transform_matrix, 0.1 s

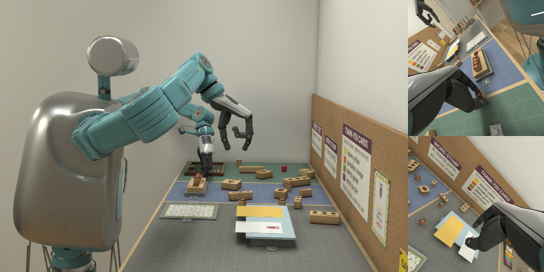R 463 -283 1065, 0 0 -100, 96 -27 0, 17, tips 15 24 124, 16 69 126, 6 44 74. L 460 173 881, 0 1 -100, -4 100 1, 6, tips 15 -32 124, 15 -62 126, 6 -44 69. Base. Camera 183 -1416 1276, 17 97 -16, 99 -17 0
right matrix: 0.274 0.962 -0.004 0.463 0.962 -0.274 -0.003 -0.283 -0.004 -0.003 -1.000 1.065; gripper: 0.017; thumb: 0.015 0.024 0.124; index: 0.016 0.069 0.126; middle: 0.006 0.044 0.074
left matrix: -0.999 -0.038 -0.002 0.460 -0.038 0.999 0.006 0.173 0.002 0.006 -1.000 0.881; gripper: 0.006; thumb: 0.015 -0.032 0.124; index: 0.015 -0.062 0.126; middle: 0.006 -0.044 0.069
base: 0.000 0.000 0.000

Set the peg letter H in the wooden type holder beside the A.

right gripper: 0.018; index: 0.015 0.070 0.126
left matrix: -0.999 -0.038 -0.001 0.460 -0.038 0.999 0.006 0.173 0.001 0.006 -1.000 0.902; gripper: 0.000; thumb: 0.016 -0.041 0.122; index: 0.017 -0.053 0.123; middle: 0.006 -0.044 0.067
